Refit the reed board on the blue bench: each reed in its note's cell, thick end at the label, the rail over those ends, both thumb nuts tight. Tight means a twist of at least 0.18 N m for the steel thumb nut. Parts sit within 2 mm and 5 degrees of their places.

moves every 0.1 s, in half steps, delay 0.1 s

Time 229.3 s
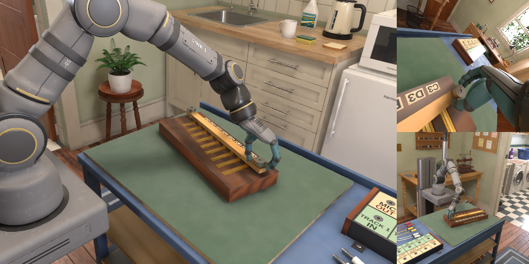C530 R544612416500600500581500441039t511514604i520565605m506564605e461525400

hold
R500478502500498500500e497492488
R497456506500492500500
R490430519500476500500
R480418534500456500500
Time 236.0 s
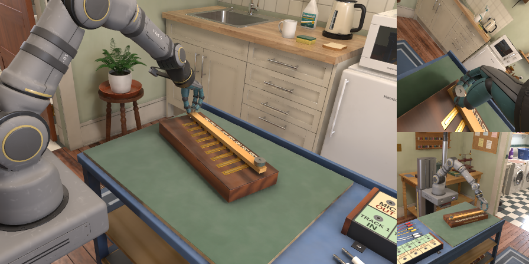C530 R503612486500600500566500576023t508522604i521557604m506557605e451524408

Rt503492500i500507500m500506500
Ri500505501
Rt503496501i500504501
Rt502499501
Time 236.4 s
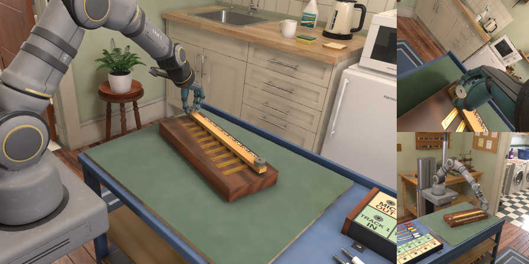C530 R503612486500600500566500576035t511515604i521563605m506563605e451524408

Ri499501500m500501500
Rt501500500
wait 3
R500500498500472502500
R500498498498442502500
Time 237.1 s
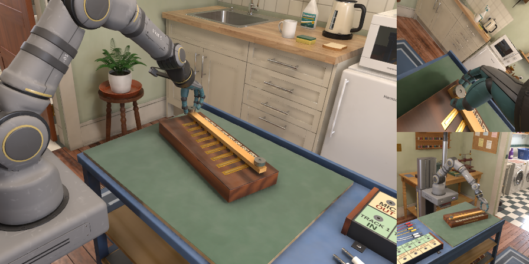C530 R503612486500600500564500577037t512515604i520564605m506564605e452524408

R504496498500418502500
R504492500502414502500t500503500i500498500m500498500
R506490501504436500500t500508500i500492500m500492500
R504490500504464500500t500509500i500491500m500491500
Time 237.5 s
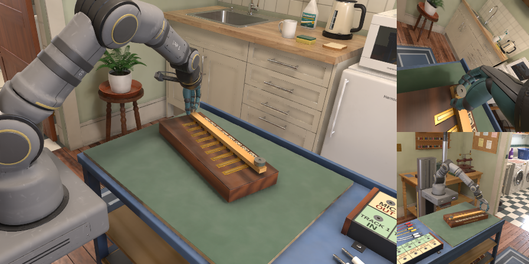C530 R503612486499600499525501597032t512517604i520562605m506562605e469531397

Rt501508498i500497499m499497499
Rt500501500i500499500m500499500
Rt501506498i500496499m500496499
Rt502518495i499490498m500490497
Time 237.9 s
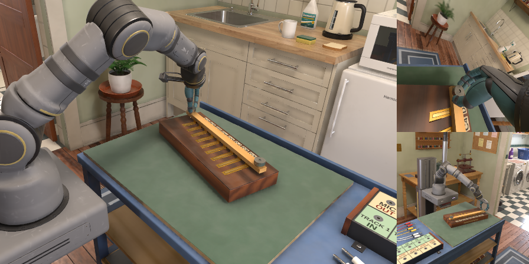C530 R503611486500600500519500598023t513522604i520557605m506557605e471532395

Rt503528489i498485496m499486495
Rt503528488m499487494
R500502500t503528488i498486495m499487494
R500504500500504500500
R500506500498528500500
R500506500498556500500m500487495
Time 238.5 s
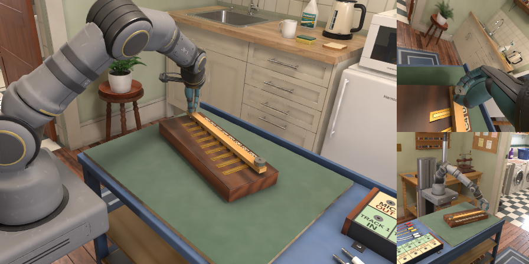C530 R503612486499600500523500597018t512524604i520555605m505555604e470532396

R500506500498580500500
R502504500500586500500
R502502498502564500500
R504502498502538500500t510527489
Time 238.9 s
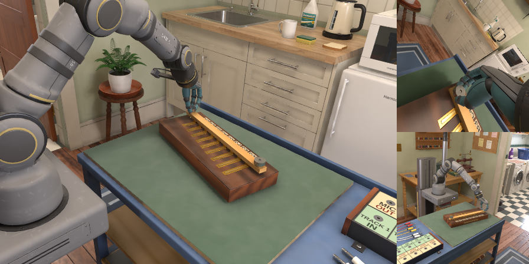C530 R503612486499600499560501580017t505525603i520553604m506555605e454525407

R504502498t513527489i498488496m499486494
hold
Rt515527489
hold
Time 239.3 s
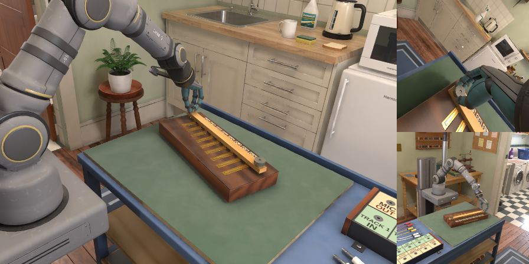C530 R503612486499600500565500576016t506525603i521553604m506555605e452524408

Rt508514496i498494498m499493497
Rt499500500i499500500m500499500
Rt499499500i500501500m500501500
R502502498t500499500i500502500m500502500
Rt501499500i500502500m500502500
Rt501498500i500502500m500503500
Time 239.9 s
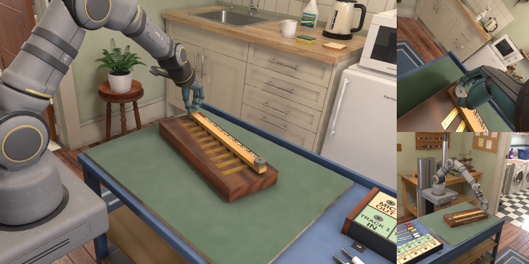C530 R503612486499600500566501575021t504523603i521555604m506557605e452524408

Rt504491500i500509500m500507500
Rt505491501i500509501
Rt506494501i499506501
Rm499502500
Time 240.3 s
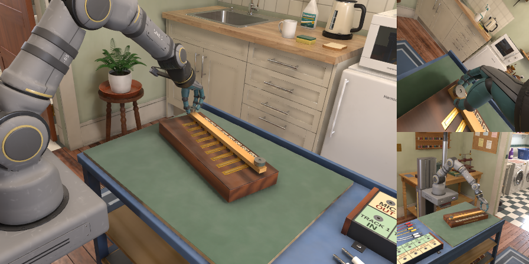C530 R503612486499600500566501575035t509516604i521564605m506563605e452524408

hold
Rt502500500
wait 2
R500498498498470498500
R500496498498440498500
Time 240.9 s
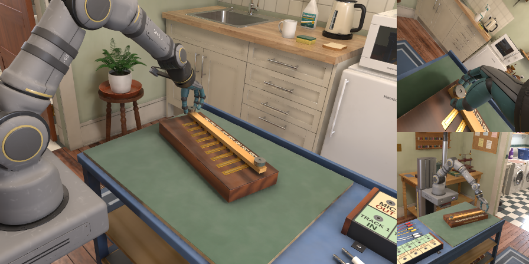C530 R503612486499600500566501575037t513515604i520564606m505564605e452524408

R502496498500418498500
R504492498502414500500t500502500i500497500m500498500
R504490500502436500500t500508500i500491500m500492500
Rt500511500i500489500m500489500
